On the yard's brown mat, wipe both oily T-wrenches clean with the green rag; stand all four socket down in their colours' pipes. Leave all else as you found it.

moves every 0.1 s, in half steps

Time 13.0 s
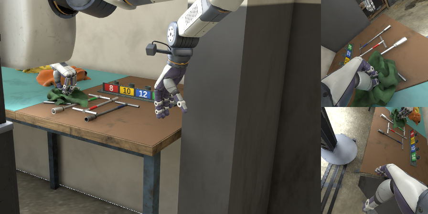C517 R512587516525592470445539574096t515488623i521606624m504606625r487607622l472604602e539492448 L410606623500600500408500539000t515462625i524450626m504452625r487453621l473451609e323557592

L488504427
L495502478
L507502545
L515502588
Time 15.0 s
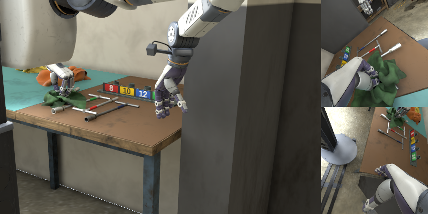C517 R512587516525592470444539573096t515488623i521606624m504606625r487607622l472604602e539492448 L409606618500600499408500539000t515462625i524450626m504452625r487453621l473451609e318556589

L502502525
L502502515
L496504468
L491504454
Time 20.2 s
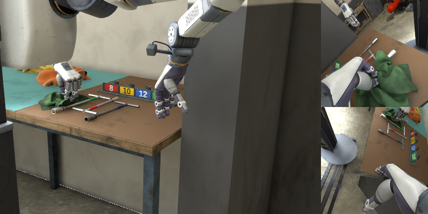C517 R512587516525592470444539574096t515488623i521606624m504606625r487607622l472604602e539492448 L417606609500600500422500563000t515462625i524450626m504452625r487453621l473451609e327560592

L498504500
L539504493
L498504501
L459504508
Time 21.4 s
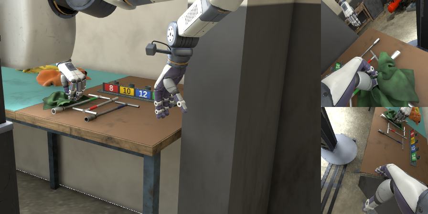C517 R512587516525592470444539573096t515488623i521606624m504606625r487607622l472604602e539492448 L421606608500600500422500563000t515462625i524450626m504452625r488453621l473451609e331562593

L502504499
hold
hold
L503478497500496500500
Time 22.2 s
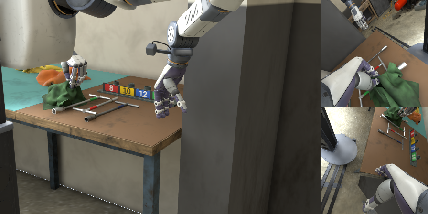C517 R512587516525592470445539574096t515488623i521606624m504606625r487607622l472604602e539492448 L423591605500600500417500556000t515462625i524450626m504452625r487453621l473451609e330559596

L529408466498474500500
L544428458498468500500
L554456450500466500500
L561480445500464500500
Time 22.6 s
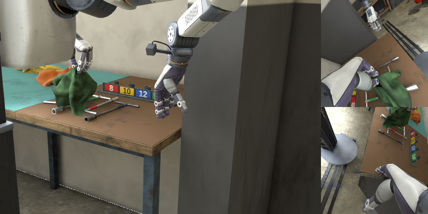C517 R512587516525592470445539573096t515488623i521606624m504606625r487607622l472604602e539492448 L434575594500600500406500533000t515462625i524450626m504452626r487453621l473451609e336559599

L565494446500462500500
L563502446498462500500
L560510443498462500500
L547530436500462500500
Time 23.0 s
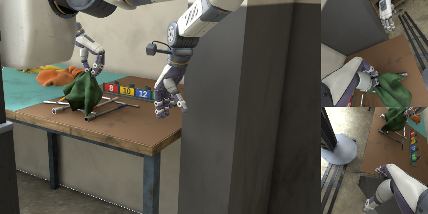C517 R512587516525592470445539573096t515488623i521606624m504606625r487607622l472604602e539492448 L447577582500600499400500505000t515462625i524450626m504452626r487453621l473451609e350567597

L529554435500466498500e527556441
L506576437500474498500
L487586445500482500500
L481586454500486500500
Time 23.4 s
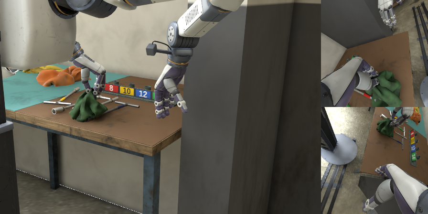C517 R512587516525592470445539574096t515488623i521606624m504606625r487607622l472604602e539492448 L448593570500600499401500487000t515462625i524450626m504452626r487453621l473451609e351577584

L482578465502490500500
L490558481
L498538493
L500522500
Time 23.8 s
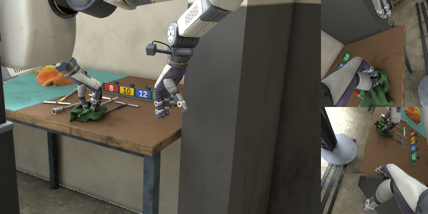C517 R512587516525592470445539574096t515488623i521606624m504606625r487607622l472604602e539492448 L446604566500600500401500484000t515462625i524450626m504452626r487453621l473451609e344580576

L498510500
hold
hold
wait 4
L500510500498500501500
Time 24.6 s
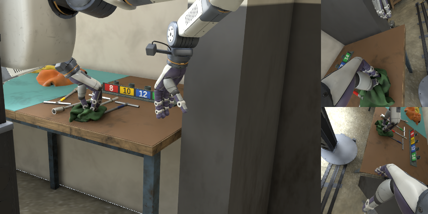C517 R512587516525592470445539574096t515488623i521606624m504606625r487607622l472604602e539492448 L446604566500600500401501484000t515462625i524450626m504452626r487453621l473451609e344580576

L494508490
L484504475
L494506490
L522508536
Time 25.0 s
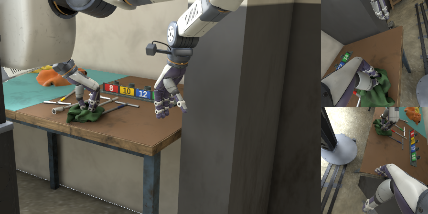C517 R512587516525592470445539574096t515488623i521606624m504606625r487607622l472604602e539492448 L445604564500600500401500484000t515462625i524450626m504452625r487453621l473451609e343580575

L521506538
L490502483
L483500469
L512504519
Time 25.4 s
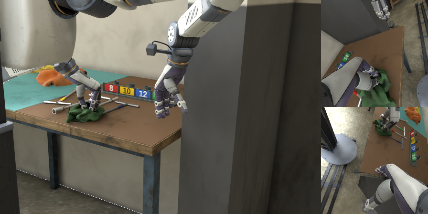C517 R512587516525592470445539574096t515488623i521606624m504606625r487607622l472604602e539492448 L445603565500600499401500484000t515462625i524450626m504452626r487453621l473451609e344580575

L517506531
L488502482
L483502471
L510506519
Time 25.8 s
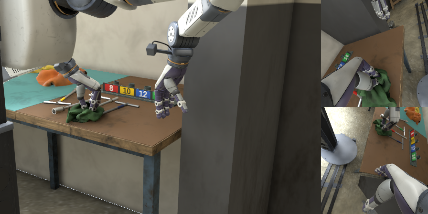C517 R512587516525592470444539573096t515488623i521606624m504606625r487607622l472604602e539492448 L445603565500600499401500484000t515462625i524450626m504452626r487453621l473451609e343580575

L517506529
L488502481
hold
L509506515
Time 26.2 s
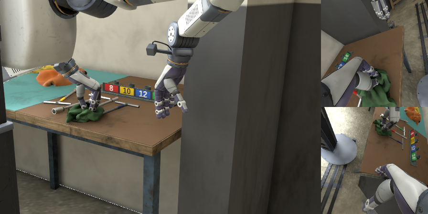C517 R512587516525592470445539574096t515488623i521606624m504606625r487607622l472604602e539492448 L445603565500600499401500484000t515462625i524450626m504452626r487453621l473451609e343581575

L536510563
L549510585
L535508558
L502500507
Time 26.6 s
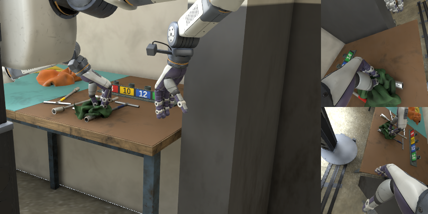C517 R513588516525592470444539573096t515488623i521606624m504606625r487607622l472604602e539492448 L453605577500600499401499484000t515462625i524450626m504452626r487453621l473451609e350579581

L491496487
L505502512
hold
L496500491
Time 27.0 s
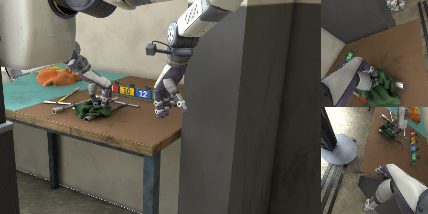C517 R512587516525592470445539574096t515488623i521606624m504606625r487607622l472604602e539492448 L453605578500600499401500484000t515462625i524450626m504452626r487453621l473451609e350579582

L490500483
L506506510
L510504517
L495500488
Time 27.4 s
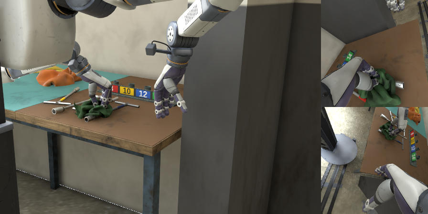C517 R512587516525592470445539574096t515488623i521606624m504606625r487607622l472604602e539492448 L453605578500600499401500484000t515462625i524450626m504452626r487453621l473451609e350579582

L490500483
L505506512
L527508548
L545506575
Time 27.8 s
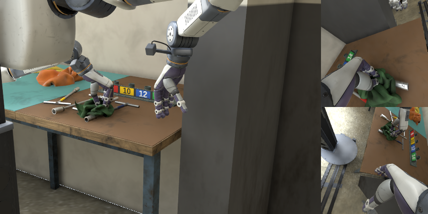C517 R512587516525592470445539574096t515488623i521606624m504606625r487607622l472604602e539492448 L455605582500600499401500484000t515462625i524450626m504452626r488453621l473451609e351578583

L555506592
L556506597
L553506592
L553504592
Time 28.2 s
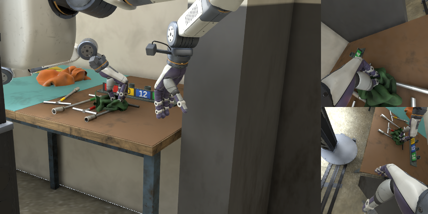C517 R512587516525592470445539573096t515488623i521606624m504606625r487607622l472604602e539492448 L465606599500600499401499484000t515462625i524450626m504452626r488453621l473451609e362574591

hold
L491502485
L461500434
L451500417
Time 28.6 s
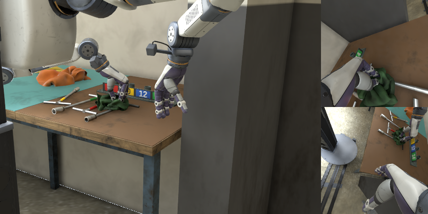C517 R512587516525592470445539574096t515488623i521606624m504606625r487607622l472604602e539492448 L465605598500600499401500484000t515462625i524450626m504452626r488454621l473451609e362574591

L449502415
L451502417
L451502417
L451500415
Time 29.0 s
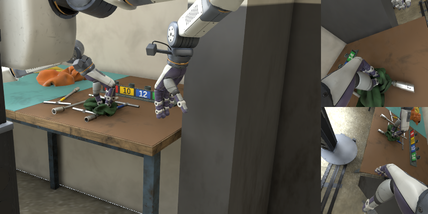C517 R512587516525592470445539574096t515488623i521606624m504606625r487607622l472604602e539492448 L454605580500600500401500484000t515462625i524450626m504452626r488454621l473451609e352578584

L470502447
L504508507
L530510553
L540508570
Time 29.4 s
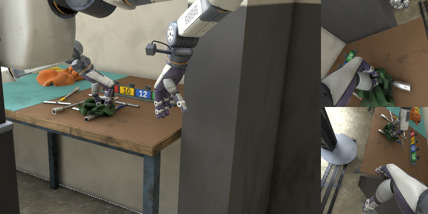C517 R512587516525592470445539574096t515488623i521606624m504606625r487607622l472604602e539492448 L456605583500600499401500484000t515462625i524450626m504452626r488454621l473451609e351578583

L540506570
L538506570
L538506570
L540506570
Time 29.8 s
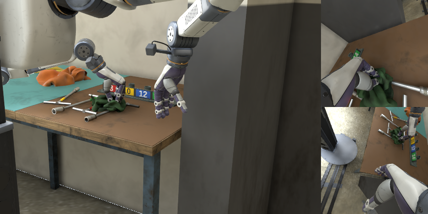C517 R512587516525592470445539574096t515488623i521606624m504606625r487607622l472604602e539492448 L463605596500600499401500484000t515462625i524450626m504452626r488454621l473451609e359575589

L539504568
L536504563
L517504531
L487502480
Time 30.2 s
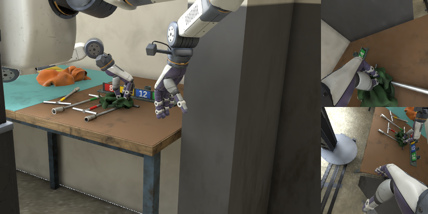C517 R512587516525592470445539573096t515488623i521606624m504606625r487607622l472604602e539492448 L470606607500600499401500484000t515462625i524450626m504452626r488454621l473451609e366572593

L484502473
L509504515
L514506524
L491504485
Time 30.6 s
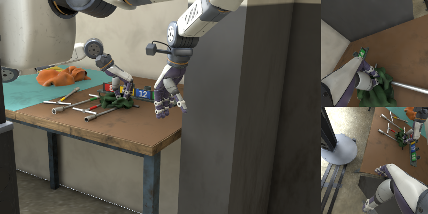C517 R512587516525592470445539574096t515488623i521606624m504606625r487607622l472604602e539492448 L470606607500600499401500484000t515462625i524450626m504452626r488454621l473451609e366573593

hold
L507504514
L521506538
L516506527
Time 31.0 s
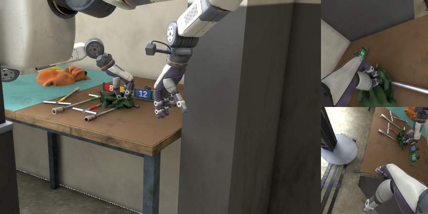C517 R512587516525592470445539574096t515488623i521606624m504606625r487607622l472604602e539492448 L471606608500600499401500484000t515462625i524450626m504452626r488454621l473451609e367572593

hold
L500504502
hold
hold
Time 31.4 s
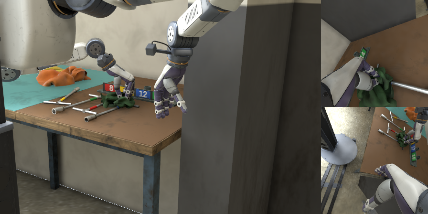C517 R512587516525592470445539574096t515488623i521606624m504606625r487607622l472604602e539492448 L471606609500600499401500484000t515462625i524450626m504452626r488454621l473451609e367572594

hold
L498502501
L492492508
L487484519502500500500
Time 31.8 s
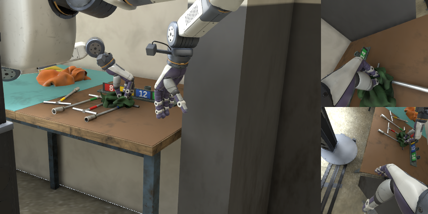C517 R512587516525592470445539574096t515488623i521606624m504606625r487607622l472604602e539492448 L470605610500600499401500484000t515462625i524450626m504452626r488454621l473451609e367572594

L477490535
L471502540
L479514528
L491520512
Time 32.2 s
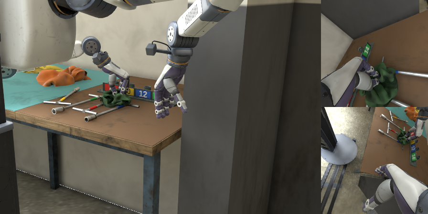C517 R512587516525592470445539574096t515488623i521606624m504606625r487607622l472604602e539492448 L465606617500600500401500484000t515462625i524450626m504452626r488454621l473451609e363570596

L481516512
L471508515
L507506496
L546506474
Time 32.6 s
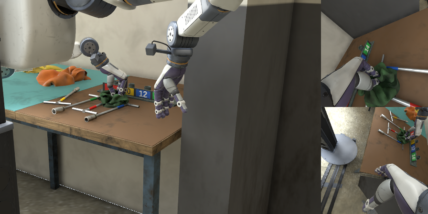C517 R512587516525592470445539574096t515488623i521606624m504606625r487607622l472604602e539492448 L465606617500600500401500484000t515462625i524450626m504452625r488454621l473451609e361570596

L515506491
L464504520
L486504505
L535506478
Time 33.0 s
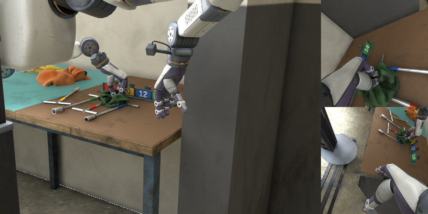C517 R512587516525592470445539574096t515488623i521606624m504606625r487607622l472604602e539492448 L465606616500600500401500484000t515462625i524450626m504452625r488454621l473451609e361570596

L512504493
L466504520
L490506506
L535506478
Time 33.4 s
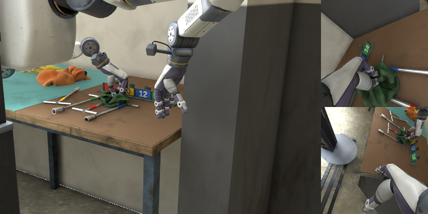C517 R512587516525592470445539574096t515488623i521606624m504606625r487607622l472604602e539492448 L466606617500600500401500484000t515462625i524450626m504452625r488454621l473451609e362570596

L510504494
L464504522
L488506505
L535506476
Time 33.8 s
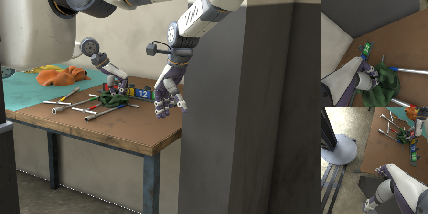C517 R512587516525592470445539574096t515488623i521606624m504606625r487607622l472604602e539492448 L464606617500600500401500484000t515462625i524450626m504452625r488454621l473451609e362570596

L510504492
L461502523
L471492517
L515484491
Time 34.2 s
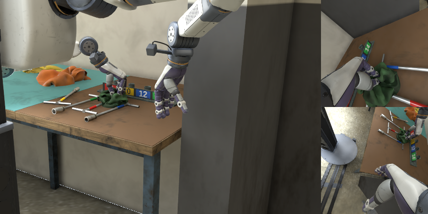C517 R512587516525592470445539574096t515488623i521606624m504606625r487607622l472604602e539492448 L463605618500600500401500484000t515462625i524450626m504452626r488454621l473451609e360570596

L553486468
L572494459
L573504457
L561512464
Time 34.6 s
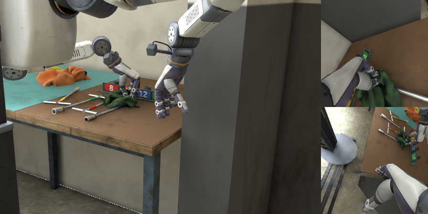C517 R513587516525592470444539574096t515488623i521606624m504606625r487607622l472604602e539492448 L476604611499600500401499484000t515462625i524450626m504452626r488454621l473451609e373571595

L535520478
L512522493
L517518490
L525512484
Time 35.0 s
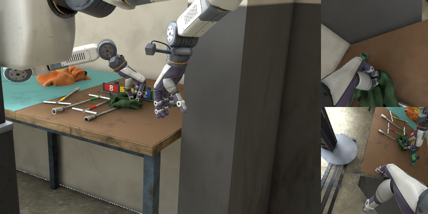C517 R512587516525592470445539574096t515488623i521606624m504606625r487607622l472604602e539492448 L483606606500600500401500484000t515462625i524450626m504452625r488454621l473451609e378572593

L488510505
L451508529
L483508510
L532508481
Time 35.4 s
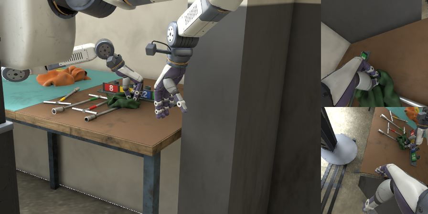C517 R512587516525592470445539574096t515488623i521606624m504606625r487607622l472604602e539492448 L481606608500600500401500484000t515462625i524450626m504452625r488454621l473451609e376572593

L508506494
L462506521
L485506509
L532506479
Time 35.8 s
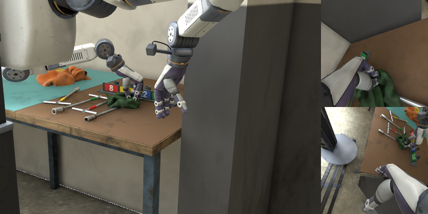C517 R512587516525592470445539574096t515488623i521606624m504606625r487607622l472604602e539492448 L481606608500600500401500484000t515462625i524450626m504452625r488454621l473451609e376572593

L508506494
L464506522
L487506509
L532506479
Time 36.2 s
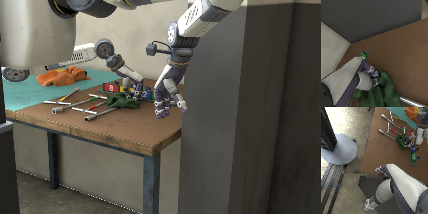C517 R512587516525592470445539574096t515488623i521606624m504606625r487607622l472604602e539492448 L481606608500600500401500484000t515462625i524450626m504452625r488454621l473451609e376572593

L508506494
L463506524
L488506507
L539506477
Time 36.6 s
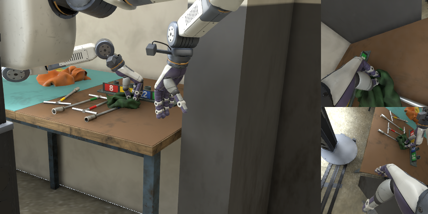C517 R512587516525592470445539574096t515488623i521606624m504606625r487607622l472604602e539492448 L481606608500600500401500484000t515462625i524450626m504452625r488454621l473451609e376572593

L546506473
L522506487
hold
hold
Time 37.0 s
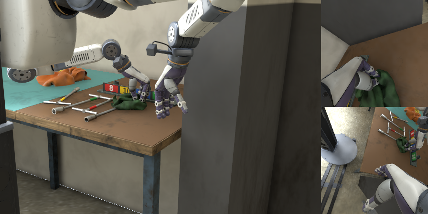C517 R512587516525592470445539574096t515488623i521606624m504606625r487607622l472604602e539492448 L486606605500600500401500484000t515462625i524450626m504452625r488454621l473451609e381572592

hold
L501482496
L502460492500498500500
L505434489
